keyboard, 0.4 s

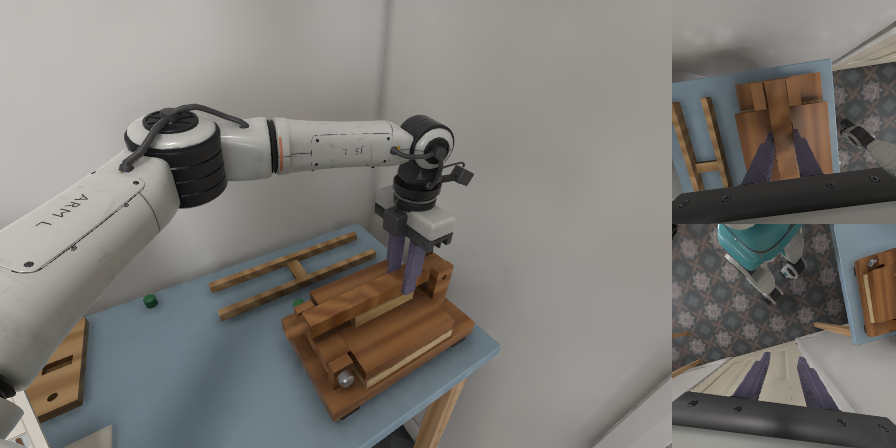R 356 202 18, 0 100 0, -11 0 99, 50. L 119 402 410, 0 100 0, 51 0 -86, 31. Base. Camera 530, 0 56 83, 100 0 0

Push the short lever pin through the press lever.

L> r1 z15
